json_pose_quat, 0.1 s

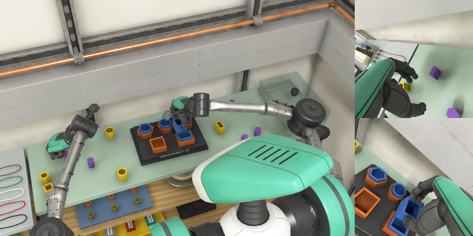R 600 -6 930, 9 1 -100, 100 4 9, 33, tips 15 22 124, 23 70 125, 6 70 125, -10 43 56, -22 42 50. L 613 391 901, 0 0 -100, -61 -79 0, 51, tips 15 -14 125, 24 -79 126, 6 -79 126, -10 -40 66, -21 -38 59. Base. Camera -303 346 1975, 64 -24 -73, -36 -93 0
{"right": {"position": [0.600, -0.006, 0.930], "rotation": [0.029, 0.691, 0.722, 0.034], "gripper": 0.033, "thumb": [0.015, 0.022, 0.124], "index": [0.023, 0.070, 0.125], "middle": [0.006, 0.070, 0.125], "ring": [-0.010, 0.043, 0.056], "little": [-0.022, 0.042, 0.050]}, "left": {"position": [0.613, 0.391, 0.901], "rotation": [0.001, -0.946, 0.325, 0.000], "gripper": 0.051, "thumb": [0.015, -0.014, 0.125], "index": [0.024, -0.079, 0.126], "middle": [0.006, -0.079, 0.126], "ring": [-0.010, -0.040, 0.066], "little": [-0.021, -0.038, 0.059]}, "base": [0.000, 0.000, 0.000]}

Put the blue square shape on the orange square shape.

{"right": {"position": [0.589, 0.048, 0.920], "rotation": [0.030, 0.713, 0.699, 0.033], "gripper": 0.019, "thumb": [0.017, 0.050, 0.115], "index": [0.022, 0.056, 0.121], "middle": [0.006, 0.055, 0.120], "ring": [-0.010, 0.042, 0.056], "little": [-0.021, 0.041, 0.051]}, "left": {"position": [0.603, 0.446, 0.896], "rotation": [0.001, -0.944, 0.331, -0.001], "thumb": [0.015, -0.013, 0.125], "ring": [-0.010, -0.040, 0.065], "little": [-0.021, -0.039, 0.059]}}
